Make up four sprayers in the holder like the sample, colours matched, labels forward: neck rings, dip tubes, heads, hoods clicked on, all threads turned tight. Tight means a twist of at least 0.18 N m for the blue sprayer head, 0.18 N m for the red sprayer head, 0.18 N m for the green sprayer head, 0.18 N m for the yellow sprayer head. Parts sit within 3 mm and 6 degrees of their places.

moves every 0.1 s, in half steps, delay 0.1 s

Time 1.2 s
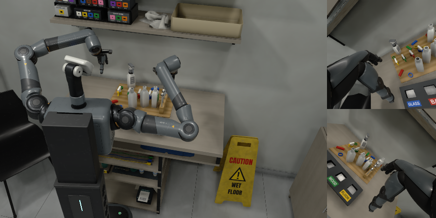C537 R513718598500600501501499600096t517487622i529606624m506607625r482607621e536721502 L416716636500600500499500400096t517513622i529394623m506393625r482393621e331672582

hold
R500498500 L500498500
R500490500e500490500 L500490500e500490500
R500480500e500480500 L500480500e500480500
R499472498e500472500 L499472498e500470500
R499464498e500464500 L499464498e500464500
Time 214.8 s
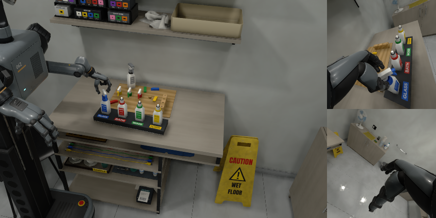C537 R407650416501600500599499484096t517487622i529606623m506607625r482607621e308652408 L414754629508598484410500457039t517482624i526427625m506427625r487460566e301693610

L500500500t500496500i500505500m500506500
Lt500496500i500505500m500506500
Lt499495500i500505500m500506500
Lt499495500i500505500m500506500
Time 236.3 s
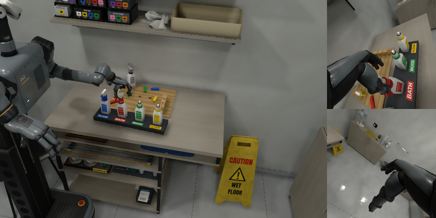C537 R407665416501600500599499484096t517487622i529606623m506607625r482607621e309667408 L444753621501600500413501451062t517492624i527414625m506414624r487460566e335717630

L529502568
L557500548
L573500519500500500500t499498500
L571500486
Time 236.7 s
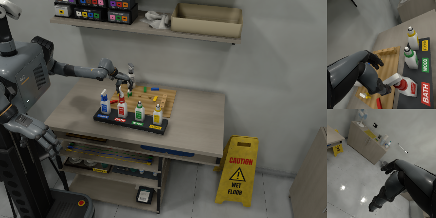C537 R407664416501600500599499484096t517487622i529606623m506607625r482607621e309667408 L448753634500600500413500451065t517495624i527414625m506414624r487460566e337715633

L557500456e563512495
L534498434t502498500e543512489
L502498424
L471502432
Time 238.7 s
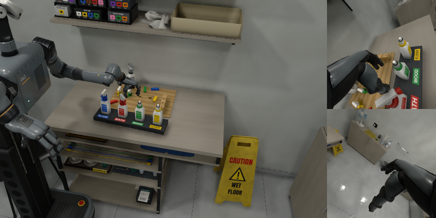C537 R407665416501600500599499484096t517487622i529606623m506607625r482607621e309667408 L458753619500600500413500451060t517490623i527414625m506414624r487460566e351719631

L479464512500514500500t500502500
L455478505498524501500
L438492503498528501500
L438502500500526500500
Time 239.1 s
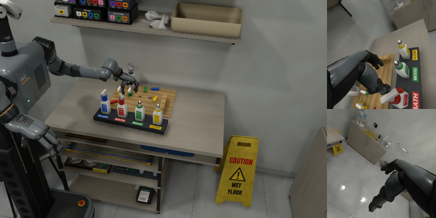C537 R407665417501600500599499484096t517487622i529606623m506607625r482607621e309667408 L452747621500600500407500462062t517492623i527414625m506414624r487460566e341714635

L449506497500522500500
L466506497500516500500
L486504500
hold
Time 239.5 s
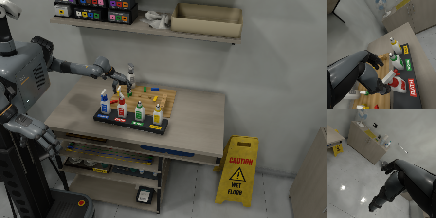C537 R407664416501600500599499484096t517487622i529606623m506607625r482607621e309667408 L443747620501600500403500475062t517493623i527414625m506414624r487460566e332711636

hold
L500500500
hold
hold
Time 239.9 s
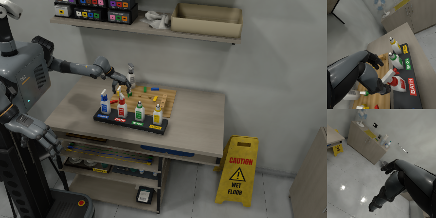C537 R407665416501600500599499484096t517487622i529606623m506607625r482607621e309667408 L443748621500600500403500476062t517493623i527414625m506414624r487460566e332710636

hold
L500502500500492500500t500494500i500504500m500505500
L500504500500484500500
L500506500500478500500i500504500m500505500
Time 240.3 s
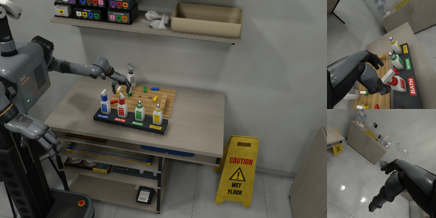C537 R407665416501600500599499484096t517487622i529606623m506607625r482607621e309667408 L443748621500600500404500474061t517492624i527415625m506414624r487460566e332711636

L500510500501476502500t500496500i500505500m500505500
L500516500501478502500t500496500i500505500m500505500
L500522500500480500500t500496500i500505500m500505500
L500522500500486500500t500496500i500505500m500505500
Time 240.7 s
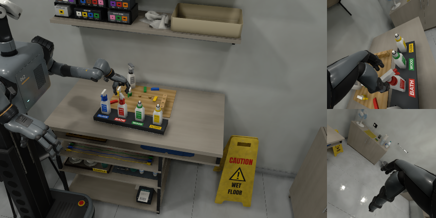C537 R407665416501600500599499484096t517487622i529606623m506607625r482607621e309667408 L443750621500600500410500457046t517485624i526422625m506422624r487460566e334716631

L500520500t500496500i500505500m500505500e500502497
L498514501500498500500t500496500i499505500m500505500
L498508501t500496500i499506500m500505500
Lt500496500i499506500m500505500
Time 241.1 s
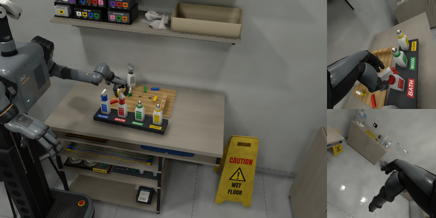C537 R407665416501600500599499484096t517487622i529606623m506607625r482607621e309667408 L443754621500600500412500452037t517481624i526427625m506428624r487460566e334716630

Lt500496500i499506500m500505500
Lt500496500i499506500m500505500
Lt499496500i499506500m500505500
Lt499496500i499506500m500505500
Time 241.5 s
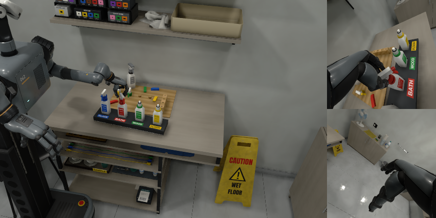C537 R407665416501600500599499484096t517487622i529606623m506607625r482607621e308667408 L442754621500600500412500452025t517476624i525435625m506434624r487460566e333716630

L500500500t500495500i499506500m500505500
Lt500495500i499506500m500505500
Lt500495500i499507499m500505500
Lt500495500i499507499m500505500
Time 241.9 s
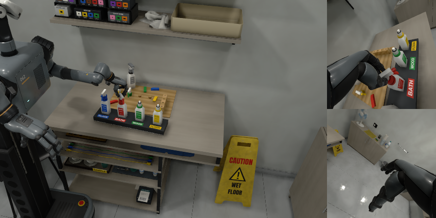C537 R407665416501600500599499484096t517487622i529606623m506607625r482607621e308667408 L442754621500600500412500452013t517471624i524442625m506441624r487460566e334716630

Lt500500499i500501499m500505500
Lt501492498i500505498m500503499
Lt503476492i499512495m500509495r500500498
Lt505462484i498519492m500514491r500500497
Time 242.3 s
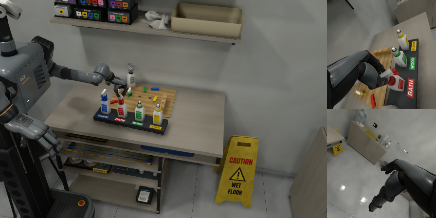C537 R407665416501600500599499484096t517487622i529606623m506607625r482607621e308667408 L443754621500600500412500452011t517471624i524444625m506444625r487460566e334716630

Lt506459480i498521490m500517490
Li498522490m500518490r500500497
Lr500500497
Li498523489
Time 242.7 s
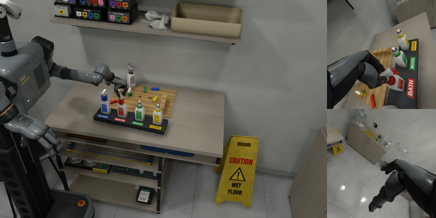C537 R407665416501600500599499484096t517487622i529606623m506607625r482607621e308667408 L443754621500600500412500452008t516468623i524444625m506444624r487460563e333716630

Lm500518489r500500497
L500500500500502500500
L500500500500516500500
L498500501501530502500r500499498
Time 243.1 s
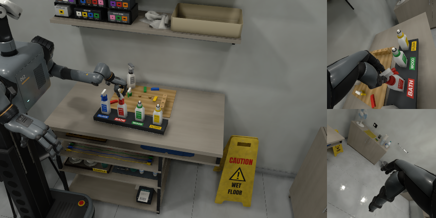C537 R407665416501600500599499484096t517487622i529606623m506607625r482607621e308667408 L443754621500600500412500453007t516468623i524444625m506444624r487460560e333716630

L498500501500536500500
L498500501500536500500
L498500501500536500500r500499499
L500500500500538500500
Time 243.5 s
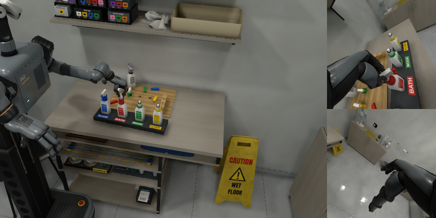C537 R407665416501600500599499484096t517487622i529606623m506607625r482607621e308667408 L442754621500600500402500478007t517468623i524444625m506444624r487459558e331709637

L500498500500538500500
L500498500500536500500
L500498500500536500500
L500498500500538500500
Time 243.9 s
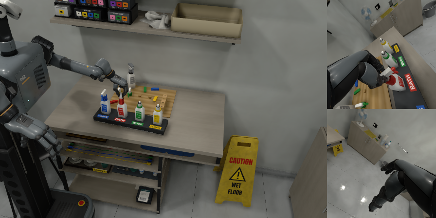C537 R407665416501600500599499484096t517487622i529606623m506607625r482607621e309667408 L442755621500600500400500502007t518468623i524443625m506445624r487458557e331703642

L500498500500538500500t503461480i498525488m500516491r500499499
L500498500500538500500
L500500500500538500500
L498500501500538500500
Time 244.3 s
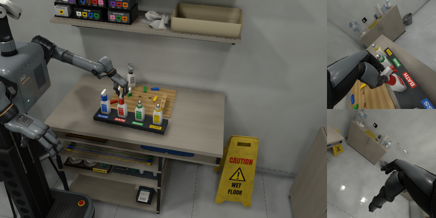C537 R407665417501600500599499484096t517487622i529606623m506607625r482607621e309667408 L442755621500600500406500533007t520468623i524442626m506447623r486457556e335691650

L497498500501540502500t500461480m500513492
L499498498501540502500
L500500500500540500500
L498498501500536500500t497461480i498526488m500510493e529470513
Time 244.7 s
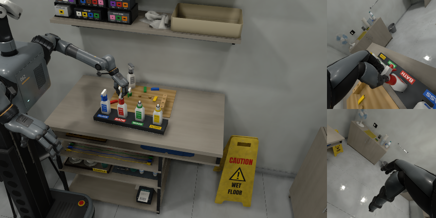C537 R407665416501600500599499484096t517487622i529606623m506607625r482607621e308667408 L442755621500600500416500554006t522468623i525441626m506449623r486457556e339684654

L497498500500524500500
Lt494461480m500508495
L496498498501506502500
hold
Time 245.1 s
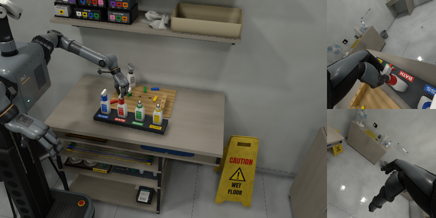C537 R407665416501600500599499484096t517487622i529606623m506607625r482607621e309667408 L443755621501600500426501567006t524468623i525440626m506450622r486457556e342680655

L499500498501506502500
L497500500501518502500t492461480m500507496
L497500500501532502500
L499500498500540500500
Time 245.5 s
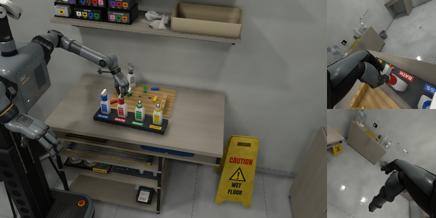C537 R407665416501600500599499484096t517487622i529606623m506607625r482607621e309667408 L442755621501600501431500572006t524467623i525440626m506450622r486457556e345680656

L497500500500538500500
L497500500501526502500t490461480m500506497
hold
hold
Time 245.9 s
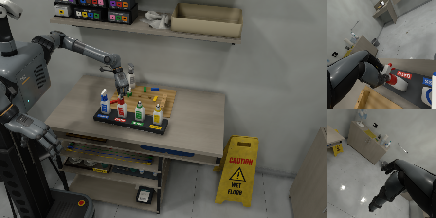C537 R407665417501600500599499484096t517487622i529606623m506607625r482607621e309667408 L443755621501600500445500583006t525467623i525439626m506451622r486457556e347681656

L497500500501492502500t494469486i498522491m500503498
L497500500500476503500t495489497i499508498m500501499
L497500500498466501500t500501500i500499500m500500499
L499500498500464500500t500501500i500498500m500499500
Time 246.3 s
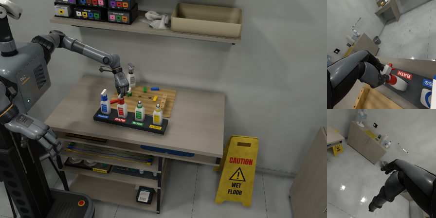C537 R407665416501600500599499484096t517487622i529606623m506607625r482607621e309667408 L442755621500600500434500575007t525468624i525439626m506449622r486457556e344680656

L499500498500464500500t500502500i500497500
L499500498500462500500i500497500m500499500
L499500498500460500500t499504499i501494499m500493500r500501502
L500494500500464500500t495510499i501491499m500483501r500501505
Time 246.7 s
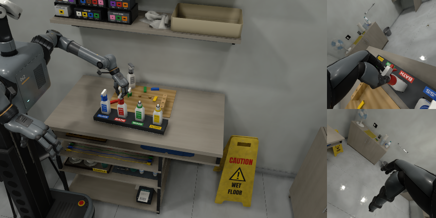C537 R407665416501600500599499484096t517487622i529606623m506607625r482607621e309667408 L442755621500600500418500557012t525471624i525437626m506448622r486457556e341680655

L501472502500478500500t494514499i501489498m500476501r500501505
L497452510t494508500i501493499m500484501r500501505
L487456544502496499500t496502500m500493501r500501505
L477476581503494498500r500501505
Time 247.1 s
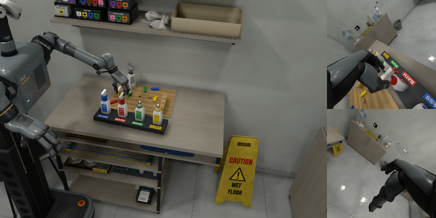C537 R407665416501600500599499484096t517487622i529606623m506607625r482607621e309667408 L442748623500600501409500542041t518483623i526426625m506425624r487459562e334680654

L476498601505494497500
L483516606506496498500
L495530602506498498500
L505540600506498498500
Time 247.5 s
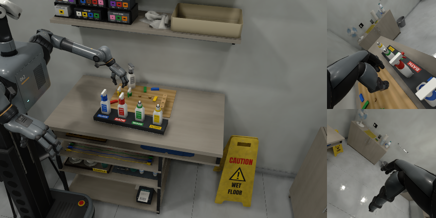C537 R407665416501600500599499484096t517487622i529606623m506607625r482607621e309667408 L438748641502600503408500538039t517481623i526426625m506425624r487460566e329678653

L514550596504498499500
L521554591504496499500
L523560587506494498500e547526503
L523562584505492497500
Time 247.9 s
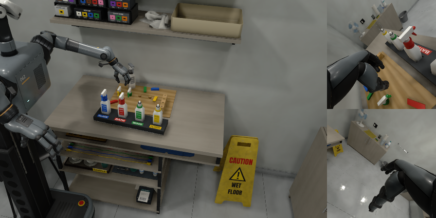C537 R407665416501600500599499484096t517487622i529606623m506607625r482607621e309667408 L440758662502600506407500537039t517481623i526426625m506425624r487459566e335682653

L522564583506488498500
L518568580506484498500
L516570577506480498500
L512568572506480498500
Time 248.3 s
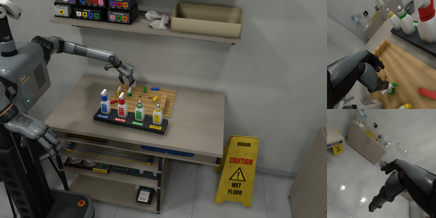C537 R407664416501600500599499484096t517487622i529606623m506607625r482607621e309667408 L445772680503599510404500529039t517481623i526426625m506425624r487459566e346690652

L508560553504484499500
L504548534504490499500
L503526515
L500508503502498499500
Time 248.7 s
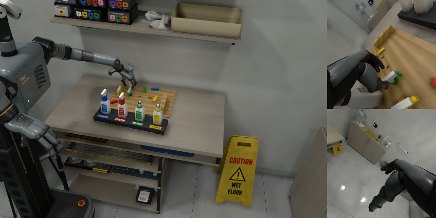C537 R407665417501600500599499484096t517487622i529606623m506607625r482607621e309667408 L447785692503599513402500518039t517481623i526426625m506425624r487459566e356699648

hold
hold
L500504500t500498500i500502500m500502500
L500512500t500496500i500504500m500504500
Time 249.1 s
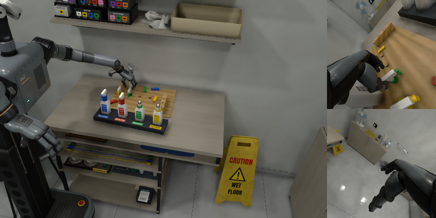C537 R407665416501600500599499484096t517487622i529606623m506607625r482607621e309667408 L447786692503599514402501517039t517481623i526426625m506425624r487459566e356700648

L500518500500500503500i500504500m500504500
L499522498t500496500i500505500m500504500
L499522498i500504500m500504500
L499520498t500497500i500504500m500504500
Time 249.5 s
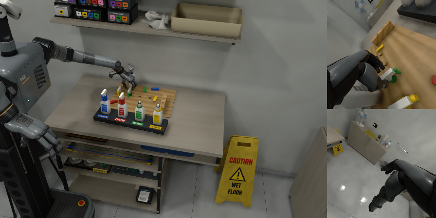C537 R407665416501600500599499484096t517487622i529606623m506607625r482607621e309667408 L447790692502599513402499517030t517477623i526431625m506430624r487459566e359702646

L500512500t500497500i500504500m500504500
L500508500t500497500i500504500m500504500
Lt500497500i500505500m500504500
L500502500500498500500t500497500i500505500m500504500
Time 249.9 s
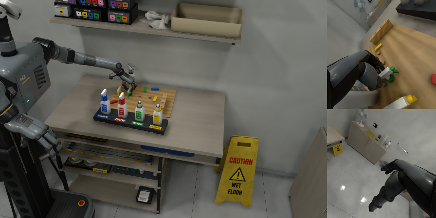C537 R407665416501600500599499484096t517487622i529606623m506607625r482607621e309667408 L447793692502599513402500517022t517474623i525436625m506435624r487459566e360703645

Lt500497500i500505500m500504500
Lt500496500i500505500m500505500
Li500505500m500505500
Lt500496500i500505500m500505500
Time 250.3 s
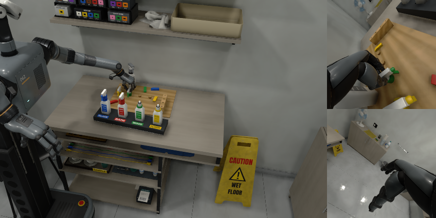C537 R407665416501600500599499484096t517487622i529606623m506607625r482607621e309667408 L447793692502599513401500517013t517470623i525441625m506440624r487459566e360703645

Li500502499m500501499
L498500501t501486496i500506497m500505497r500500498
Lt502477492i499510496m500509495r500500497
Lt503475490i499512495m500511494
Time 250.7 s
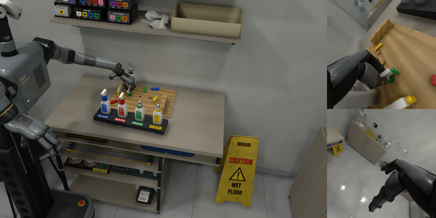C537 R407665416501600500599499484096t517487622i529606623m506607625r482607621e309667408 L447793692502599513401499517011t517469624i524443625m506442624r487459566e360703645

Li499514495m500512495r500500497
Lr500500497
L500494500
L500472497m500512494r500500497
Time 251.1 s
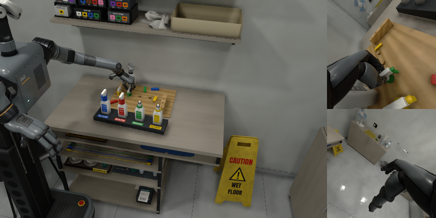C537 R407665416501600500599499484096t517487622i529606623m506607625r482607621e309667408 L447793692502599513401500516008t517467623i524443625m506442624r487459562e360703646

L503446490
L516432464498502501500e467456526
L529432435494502502500r500499498
L537438414491500504500
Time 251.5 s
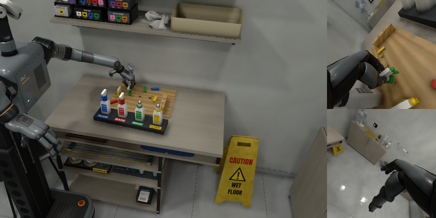C537 R407664417501600500599499484096t517487622i529606623m506607625r482607621e309667408 L448783689502599513401499517008t517467623i524443625m506442624r487459559e355697649

L540446408491498504500
L540448408491498504500r500499498
L534448410491496504500
L531444409491492504500
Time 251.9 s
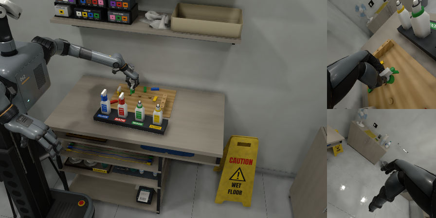C537 R407665416501600500599499484096t517487622i529606623m506607625r482607621e308667408 L457769667498600507401497516008t517467623i524443625m506442624r487458557e352691652

L529442410491490504500
L531442409491490504500
L530444407491488504500
L528450406488486504500
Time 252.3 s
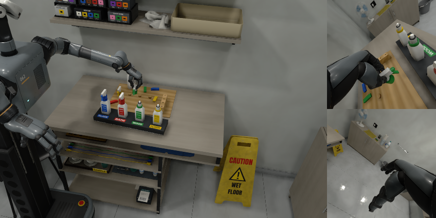C537 R407664416501600500599499484096t517487622i529606623m506607625r482607621e308667408 L463757648494600500401494509008t517467623i524443625m506442624r486458556e355691652

L529456403488486504500
L529462403490486503500
L528468406490484503500
L522478420491486504500
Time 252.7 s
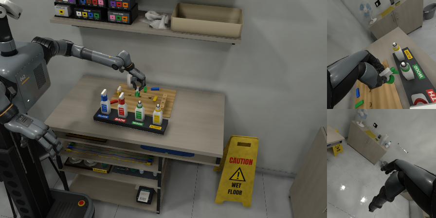C537 R407665416501600500599499484096t517487622i529606623m506607625r482607621e308667408 L469749629493599493400493500008t517467623i524443625m506442624r486458556e360693651

L517486441494492502500
L509494469496496501500
hold
hold
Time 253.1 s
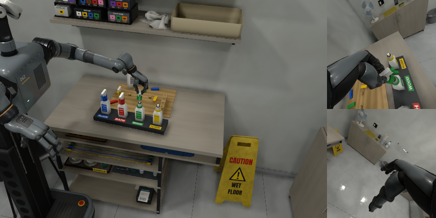C537 R407665416501600500599499484096t517487622i529606623m506607625r482607621e308667408 L472745616492599488401491493008t517467623i524443625m506442624r486458556e366697648

hold
hold
hold
L500502500
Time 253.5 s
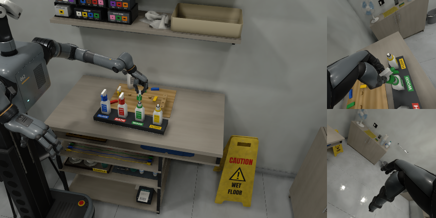C537 R407665416501600500599499484096t517487622i529606623m506607625r482607621e308667408 L472745616492599487401491493008t517467623i524443625m506442624r486458556e366697648

L501506502502500499500
L501510502500500497500
L500512500
L500512500
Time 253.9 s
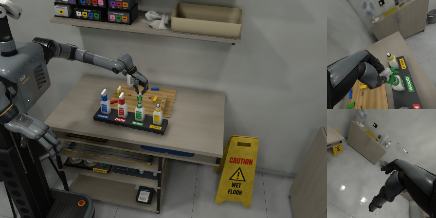C537 R407665416501600500599499484096t517487622i529606623m506607625r482607621e308667408 L473747616493599487401492493008t517467623i524443625m506442624r486458556e365698648

L500512500500500497500
L502512499
L500512500
L500510500
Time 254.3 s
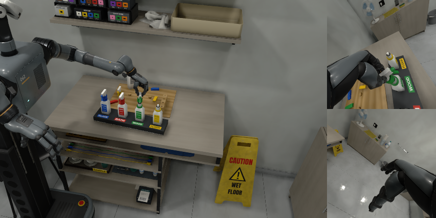C537 R407665416501600500599499484096t517487622i529606623m506607625r482607621e308667408 L473749616494599488400493493008t517467623i524443625m506442624r486458556e365699647

L500508497
L498504494
L499502491503500498500
L497504490509500499500
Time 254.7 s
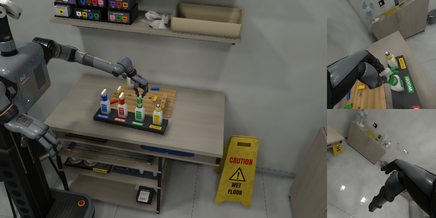C537 R407665416501600500599499484096t517487622i529606623m506607625r482607621e308667408 L473751615494599488400493493008t517467623i524443625m506442624r486458556e365700647

L498504487513500498500
L497504485518502497500
L497504485524502495500
L498504487524500495500
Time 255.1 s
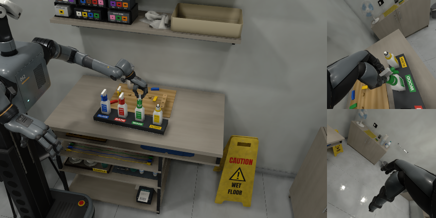C537 R407665416501600500599499484096t517487622i529606623m506607625r482607621e308667408 L472752613497600502400497493008t517467623i524443625m506442624r486458556e366701645

L497506490522500496500t503477491i499515494
L498508494516500498500
L500508497
L500506500502500499500
